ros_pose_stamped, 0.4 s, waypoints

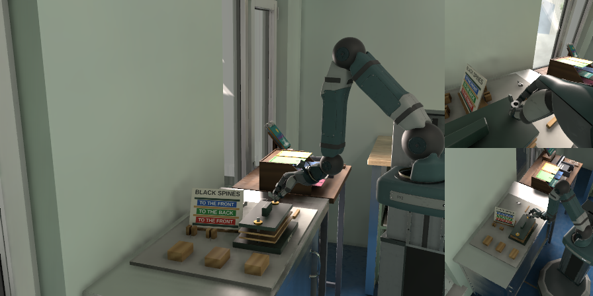R 76 -465 125, 44 -45 -77, -65 -76 7, 3, tips 18 38 124, 15 68 125, 7 44 65. Base. Camera 1459 318 667, -78 -58 -22, -59 81 -2
pose: {position: {x: 0.0762, y: -0.4650, z: 0.1252}, orientation: {x: 0.888, y: -0.313, z: 0.302, w: 0.149}}
gripper: {position: 0.0031}
thumb: {thumb_x: 0.0176, thumb_y: 0.0380, thumb_z: 0.1243}
index: {index_x: 0.0146, index_y: 0.0681, index_z: 0.1254}
middle: {middle_x: 0.0067, middle_y: 0.0441, middle_z: 0.0653}
base: {forward: 0.0000, left: 0.0000, turn_left: 0.000}

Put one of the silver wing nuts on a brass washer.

pose: {position: {x: 0.0761, y: -0.4650, z: 0.1185}, orientation: {x: 0.888, y: -0.313, z: 0.302, w: 0.148}}
gripper: {position: 0.0050}
thumb: {thumb_x: 0.0169, thumb_y: 0.0359, thumb_z: 0.1247}
index: {index_x: 0.0146, index_y: 0.0703, index_z: 0.1254}
middle: {middle_x: 0.0066, middle_y: 0.0442, middle_z: 0.0651}
base: {forward: 0.0001, left: 0.0000, turn_left: 0.000}
